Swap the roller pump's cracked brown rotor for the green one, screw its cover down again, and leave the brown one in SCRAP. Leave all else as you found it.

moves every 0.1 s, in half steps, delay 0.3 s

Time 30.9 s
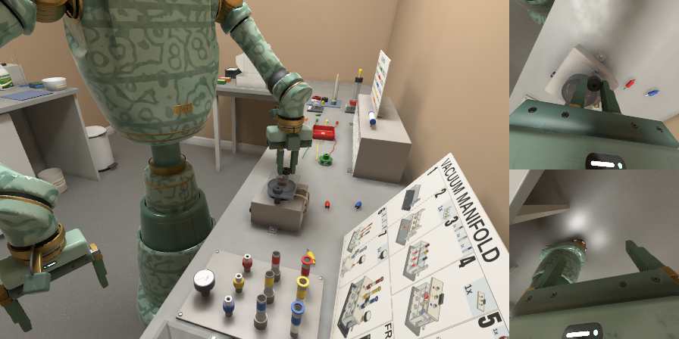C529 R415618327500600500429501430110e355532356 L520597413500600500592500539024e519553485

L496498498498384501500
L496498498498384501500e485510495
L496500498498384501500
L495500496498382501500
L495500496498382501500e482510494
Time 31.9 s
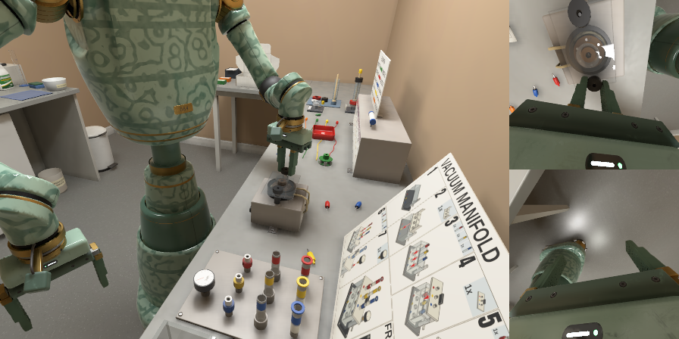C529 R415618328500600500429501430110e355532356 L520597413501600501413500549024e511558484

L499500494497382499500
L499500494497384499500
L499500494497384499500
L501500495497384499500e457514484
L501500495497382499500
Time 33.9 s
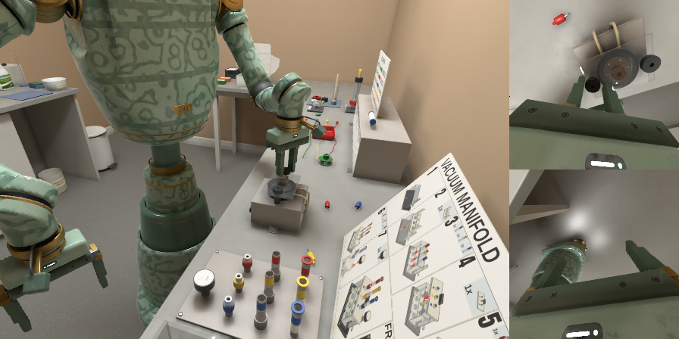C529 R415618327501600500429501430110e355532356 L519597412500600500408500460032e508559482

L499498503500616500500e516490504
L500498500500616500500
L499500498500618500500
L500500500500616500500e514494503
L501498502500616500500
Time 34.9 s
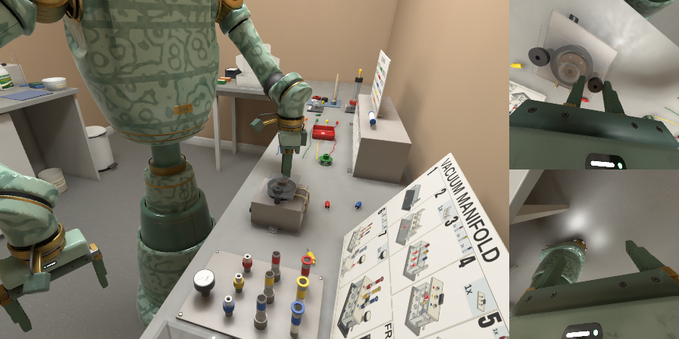C529 R415618327500600500429501430110e355532356 L519597413500600500525500597032e517554484

L501498502498618501500
L500498500498616501500
L500498500500610500500e505496501
L498500501500578500500
L498500501500542500500
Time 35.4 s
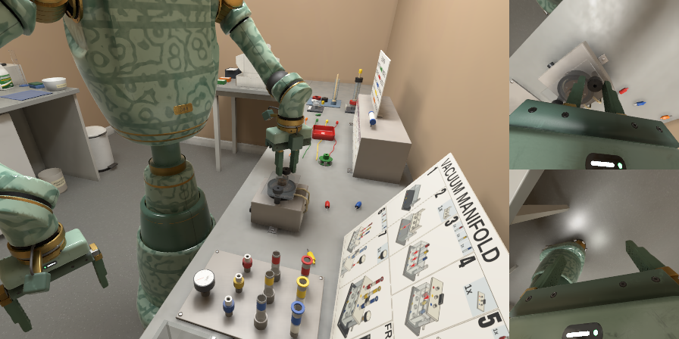C529 R415618327501600500429501430110e355532356 L519597413500600500598500519032e520552485

L500500500500516500500
L500500500500504500500
hold
hold
L498498501500450500488
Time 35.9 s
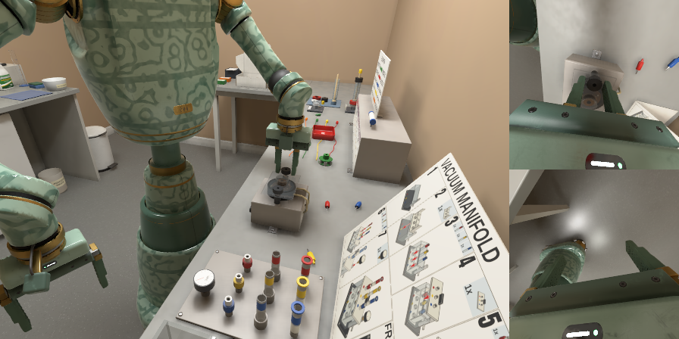C529 R415618327501600500429501430110e355532356 L519597413500600500595500469032e520551485

L498498501500400500500
L498500501500384500500e488508500
L498500501500384500500
L498500501500384500494
L496500500500384500500e488510500
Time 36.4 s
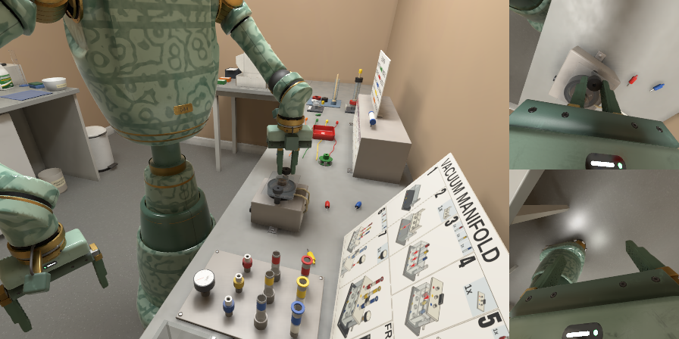C529 R415618327500600500429501430110e355532356 L520597413500600500596500528025e520552485

L496500500500384500500
L495500499498382501500e485510498
L495500499498384501500
L493500497498384501500
L493500497498384501500e484512496
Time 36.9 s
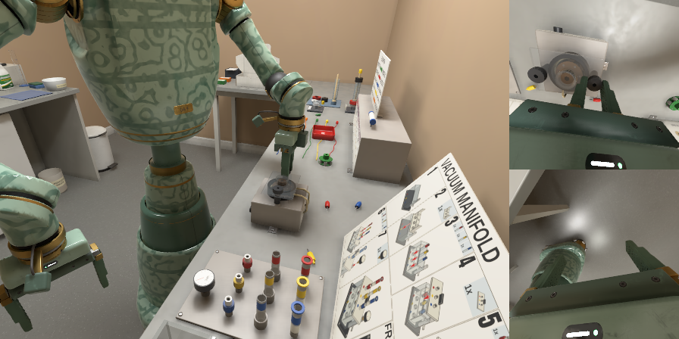C529 R415618328500600500429501430110e355532356 L520597413501600500517500599025e517554485

L495500496498384501500
L494500494498382501500
L494500494498382501500e478512495
L496500493498384501500e474514492
L496500493498384501500e475512494
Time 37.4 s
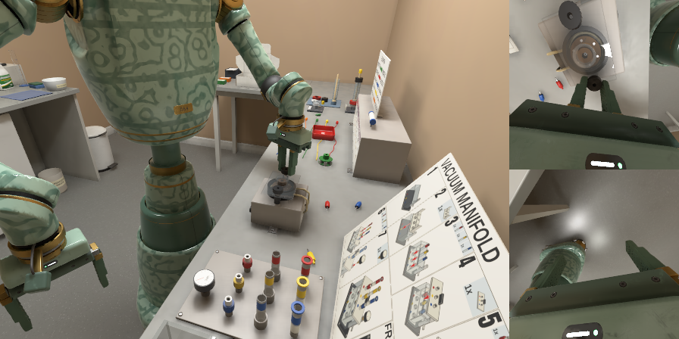C529 R415618328500600500429501430110e355532356 L520597414501600501419500558025e514556484

L499500494498384501500e475512494
L499500494497382499500
L499500494497382499500
L500498496497384499500
L500498496497384499500e462514488
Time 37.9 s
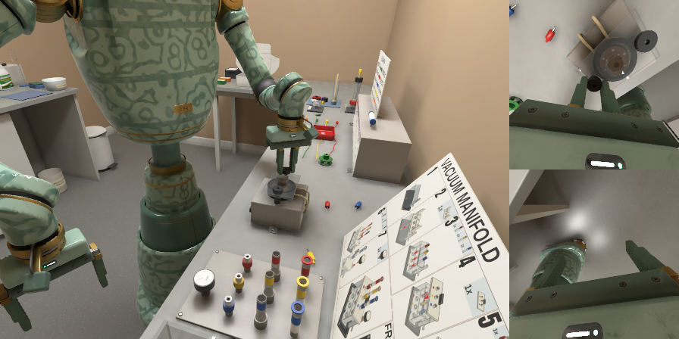C529 R415618328501600500429501430110e355532356 L519597413500600501412501452024e507560482

L500498496497384499500
L500496496497384499500
L501496497498390501500
L499496498500422500500
L499498498499458498500
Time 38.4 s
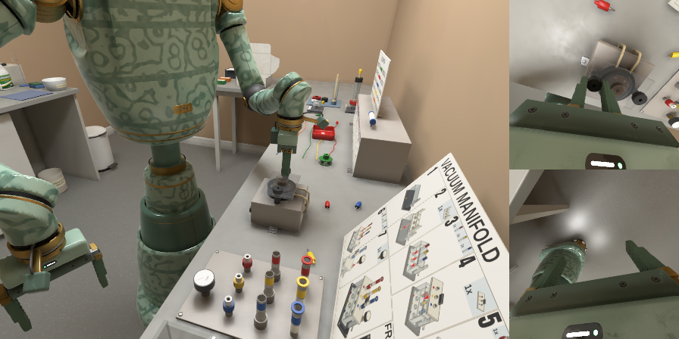C529 R415618328501600500429501430110e355532356 L519597413500600500505500400024e497563478

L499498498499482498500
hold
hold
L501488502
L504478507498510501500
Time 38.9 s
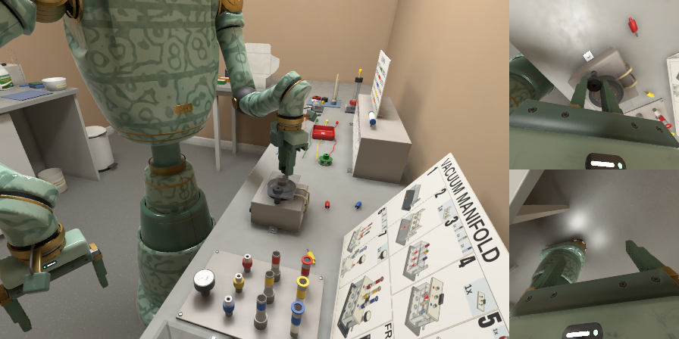C529 R415618328500600500429501430110e355532356 L519596413500600500544500410024e491564476

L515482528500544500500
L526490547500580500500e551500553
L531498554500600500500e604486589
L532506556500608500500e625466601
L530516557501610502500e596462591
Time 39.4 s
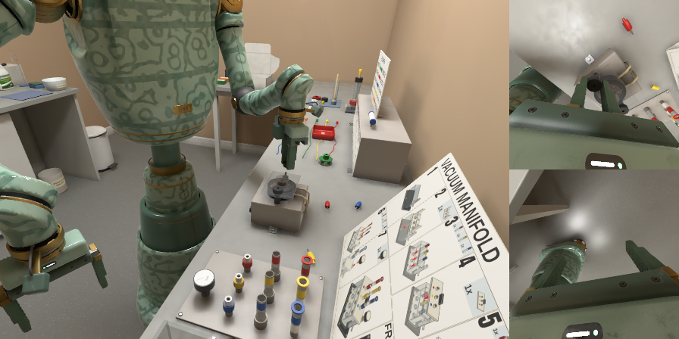C529 R415618327501600500429501430110e355532356 L523593419501600499503499400025e495564481

L527522556501610502500
L523530549500610500500
L524540544502610499500
L522548536502610499500
L515554528500610500500
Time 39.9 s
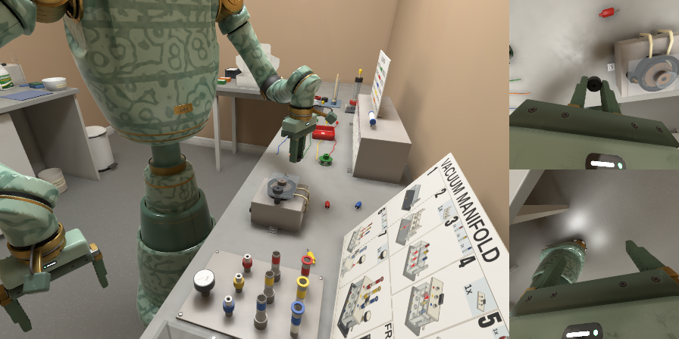C529 R415618327501600500429501430110e355532356 L530598433500600499420499440024e514558503

L510556520499610498500e497498523
L507560515499608498500e498498515
L504560510499588498500e500500507
L502554503499564498500
L501540502500536500500
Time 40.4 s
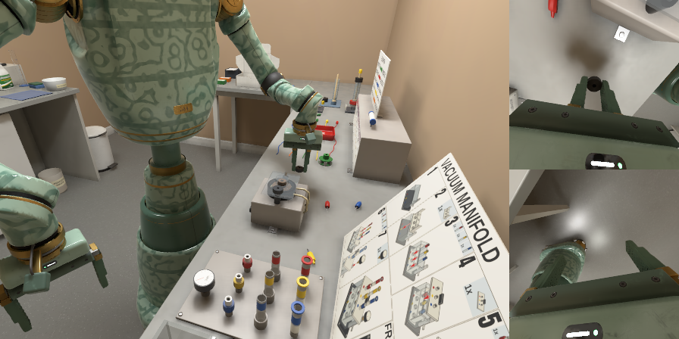C529 R415618327501600500429501430110e355532356 L534613440500600500408500539024e515557510

L500522500
L500508500
hold
hold
L500500500500500500513
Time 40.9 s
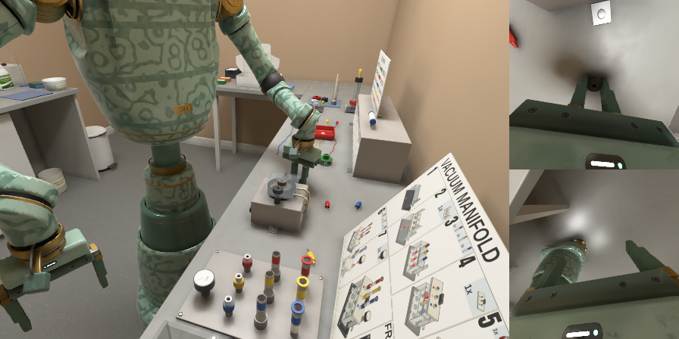C529 R415618327501600500429501430110e355532356 L534623440500600500424500565024e514557510

hold
hold
hold
L500486500500502500500
L497460499500508500500
L496434493500536500496
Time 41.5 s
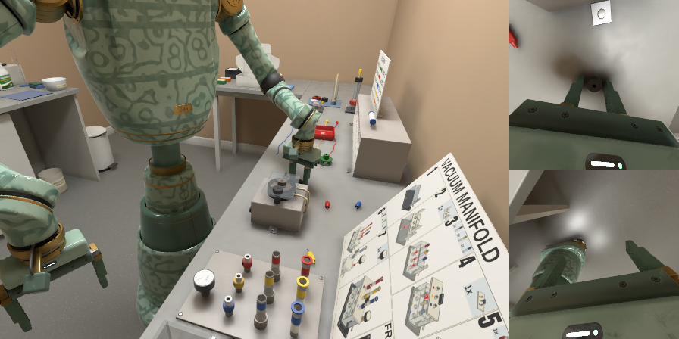C529 R415618327501600500429501430110e355532356 L534623440500600500424500565037e514557510

L492420484500576500500
L486420469500602500500e534476479
L480426451500612500500e528482457
L473438437500612500500e523486439
L467452427500610500500e513490426
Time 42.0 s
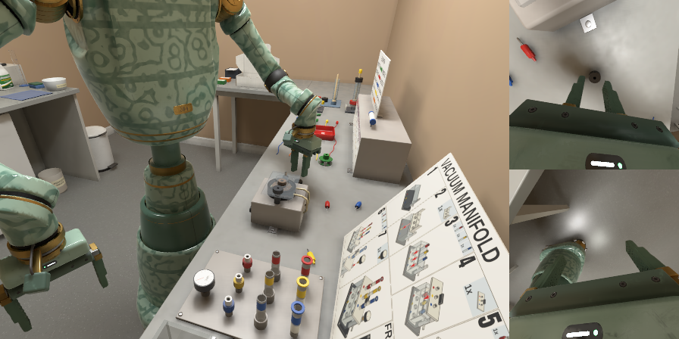C529 R415618328500600500429501430110e355532356 L533608438501600500455501589033e521552509

L465466423502610499500e504492418
L463474420500612500500e496494416
L463482417500610500500e486494415
L463488417500610500500e478492415
L462494415500610500500e475490417
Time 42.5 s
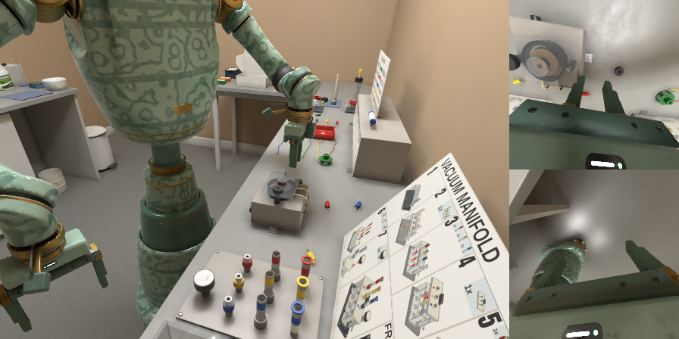C529 R415618327500600500429501430110e355532356 L525594419501600500558500582033e524550488

L462498415498610501500e472488419
L468502428498590501500e471488433
L476504449497556499500
L487506471497526499500
L495502489
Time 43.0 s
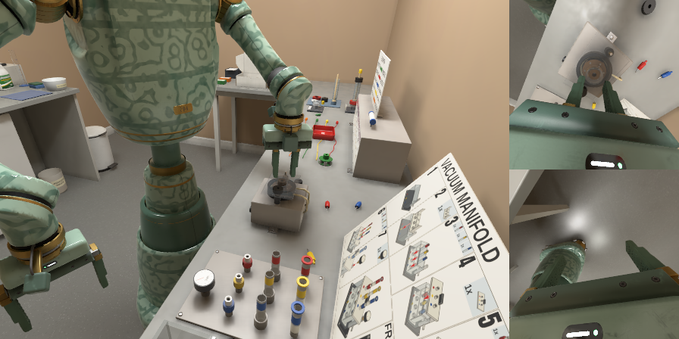C529 R415618327500600500429501430110e355532356 L514592395500600501600500491033e516546466

L499500498498502501500
hold
hold
hold
L501512502
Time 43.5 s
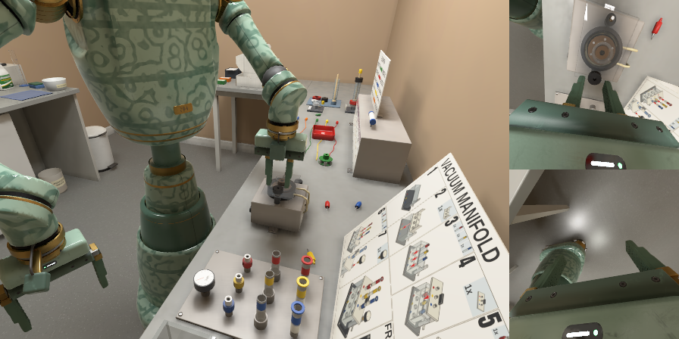C529 R415618327501600500429501430110e355532356 L512593390500600500596500472033e515546462

L501522502502498499500
L498524501
L498518501
L501510502
L501504502500500500466
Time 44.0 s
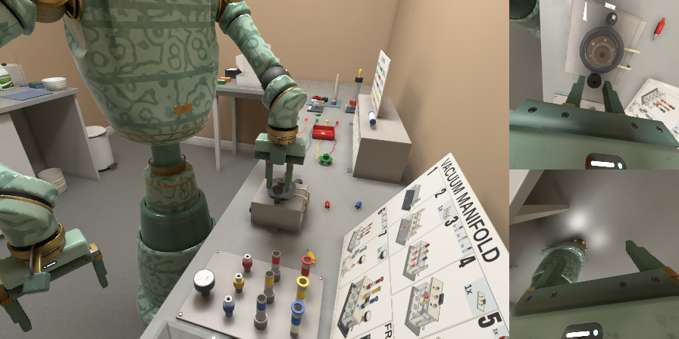C529 R415618327501600500429501430110e355532356 L512596390500600501596500473033e513546462

hold
hold
hold
L500498500500492500500
L500498500500450500500
L500500500500406500500
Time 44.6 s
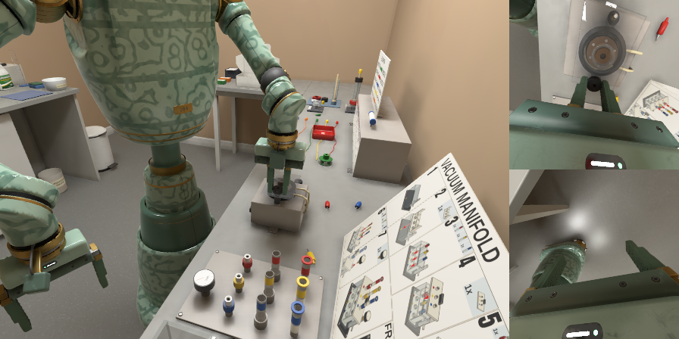C529 R415618327501600500429501430110e355532356 L512598390500600500596500473025e513547462

L498500501500388500500
L498500501500384500500e479514501
L498500501500384500500
L498500501500384500500
L497500499500384500500
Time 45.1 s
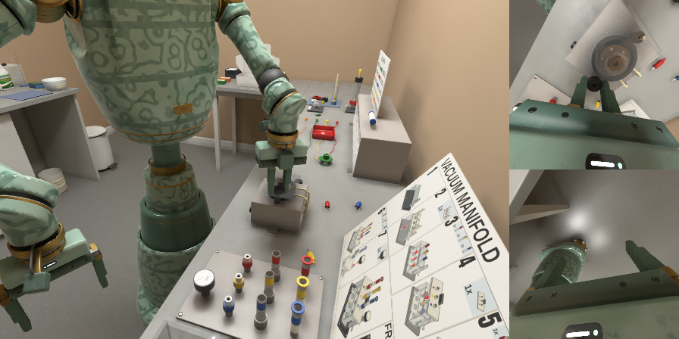C529 R415618327500600500429501430110e355532356 L512598390500600500591500542025e510549462

L497500499500384500500
L497500499500384500500e469514495
L497500499500384500500
L497500499500382500500
L496500498500382500500
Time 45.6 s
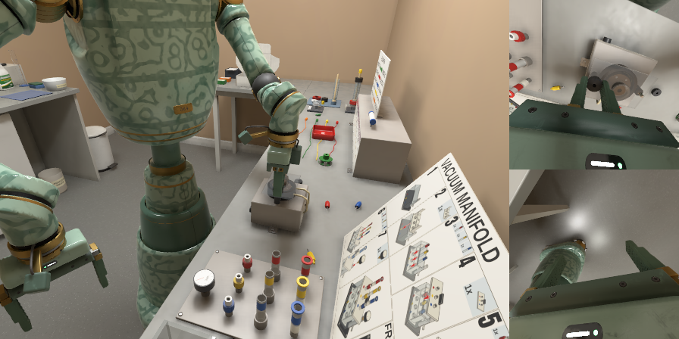C529 R415618328500600500429501430110e355532356 L512598390500600500502500600025e504552462

L498500497500384500500
L498500497500384500500
L498500497500384500500
L498500497500384500500
L501500497500382500500e463502485
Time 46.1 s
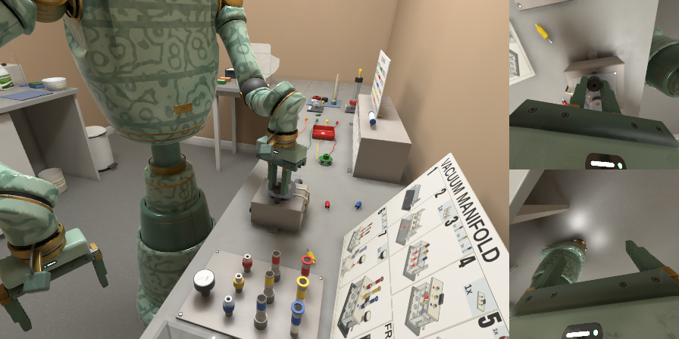C529 R415618328501600500429501430110e355532356 L512598390500600500411500545025e495555460

L501500497498382501500e479502492
L501500497500384500500e496500498
L501500497500384500500e503500501
L501500497499384498500e500500500
L503500498499384498500e501500502
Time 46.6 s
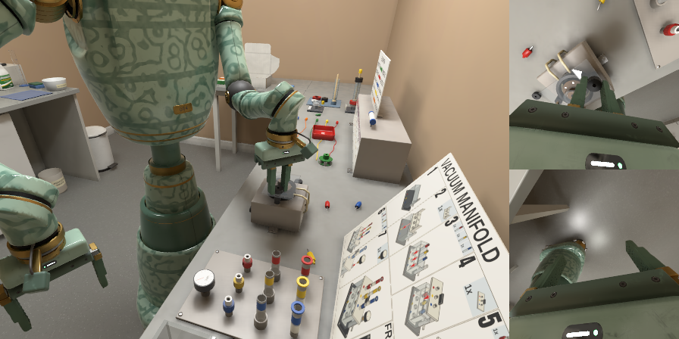C529 R415618328501600500429501430110e355532356 L512598390500600501421500439025e487556457

L503500498499384498500e501500502
L502500499499390498500e500500500
L503500501499422498500
L503500501499466498510e504500502
L503500501499532498508
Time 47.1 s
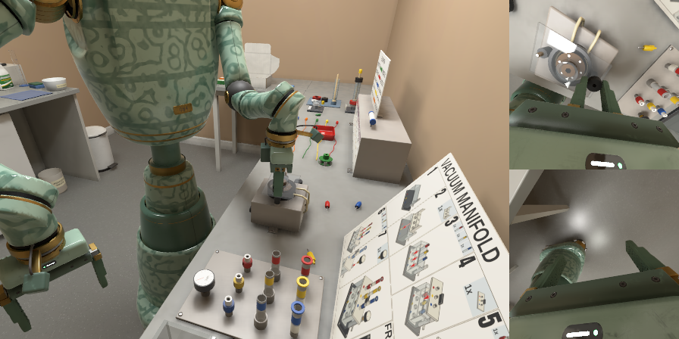C529 R415618327501600500429501430110e355532356 L512597390500600500519500402025e487556457

L502500499500588500500e542498514
L500500500500612500500
L500498500500618500500
L500498500500618500500
L500498500500616500500
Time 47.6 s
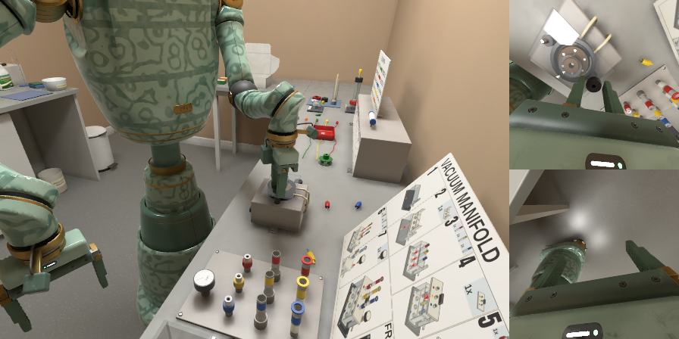C529 R415618328500600500429501430110e355532356 L512598390500600500501500400033e493555459

L501500502500616500500
L500498500499616503500
L498498501501616502500
L498500501500616500500
L500500500500616500500
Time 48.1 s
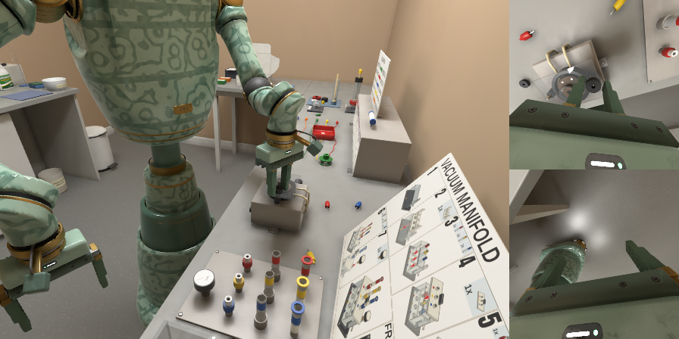C529 R415618327501600500429501430110e355532356 L512598390501600500410501457033e503553462

L500498500500616500500
L500498500500616500500
L498498501500616500500
L500498500500616500500
L500500500500616500500
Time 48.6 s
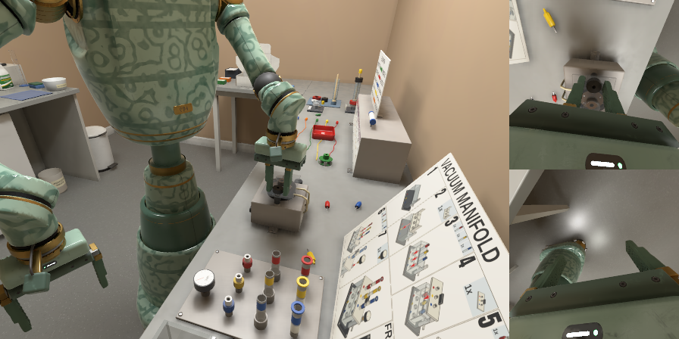C529 R415618327501600500429501430110e355532356 L512598390501600500422500562033e510549462

L500500500500616500500
L501498502500616500500
L500498500500616500500
L500498500501616502500
L498500501501616502500
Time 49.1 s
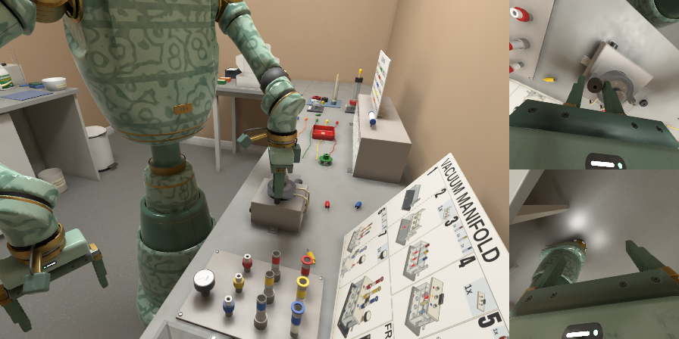C529 R415618327501600500429501430110e355532356 L512598390501600500522500598033e514546463

L498500501498616501500
L500498500498616501500e504498502
L500500500500610500500
L498500501500578500500
L501498502500542500500
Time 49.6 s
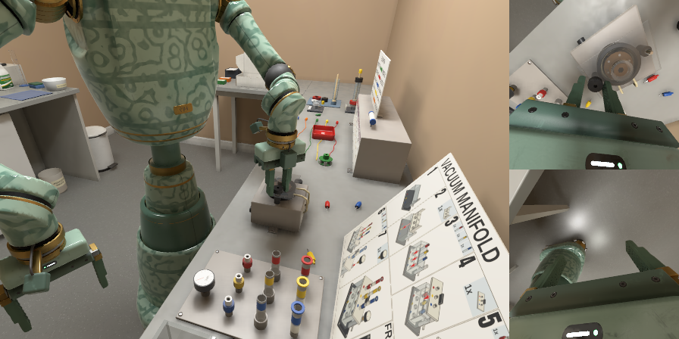C529 R415618327501600500429501430110e355532356 L512598390500600500597500523033e517544463

L501498502500518500500
hold
hold
L500500500500450500488
L500500500500400500500
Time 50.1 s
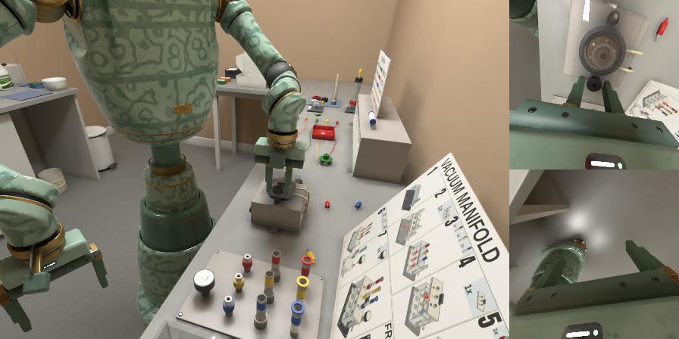C529 R415618327501600500429501430110e355532356 L512598390500600500596500472033e518543462

L498500501500384500500
L498500501500384500500
L497500499500384500494e487512501
L497500499500384500500
L497500499500382500500
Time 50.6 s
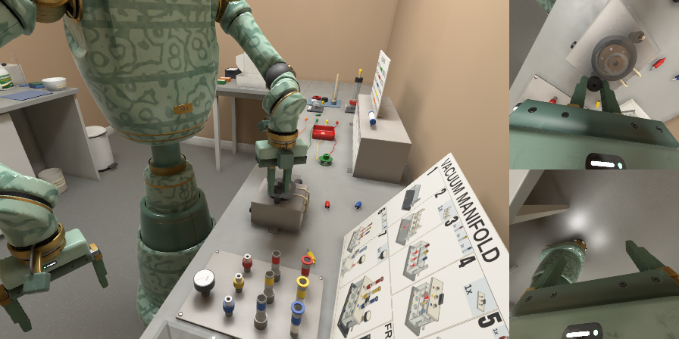C529 R415618327500600500429501430110e355532356 L512598390500600500591500542025e516544463

L497500499500382500500
L497500499500384500500
L496500498500384500500
L496500498500384500500e479512496
L496500498500384500500
